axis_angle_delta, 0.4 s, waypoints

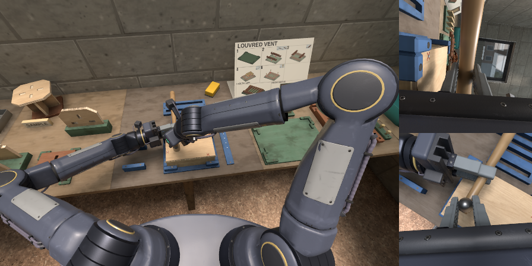R 429 95 161, 39 36 -85, 68 -73 0, 22. L 499 99 127, 36 -93 0, 3 1 100, 22. Base. Head 0 53. Camera 47 1 701, 60 0 -80, 0 -100 0

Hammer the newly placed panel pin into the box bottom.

right position: 0.0 0.0 0.0; rotation: -0.87 -0.47 0.15 0.2; gripper: 0.0
left position: 0.0 0.0 0.1; rotation: 0.75 0.66 -0.01 0.7; gripper: 3.6
base: 0.0 0.0 0.0
